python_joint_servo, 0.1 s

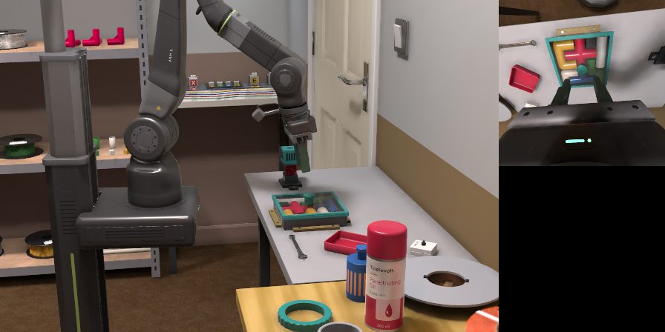R joints 12 20 104 5 46 -22, 443 -134 141, 17 3 -99, -11 99 1, 44. Torso joints 459. Base. Camera 285 -1876 654, 1 96 -28, 100 -2 -2
arm.servo_j([0.210, 0.353, 1.822, 0.086, 0.808, -0.379])
arm.gripper.move(0.044)
torso.move(0.459)
base.move(0.000, 0.000, 0.000)

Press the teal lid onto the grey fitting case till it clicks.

finish()
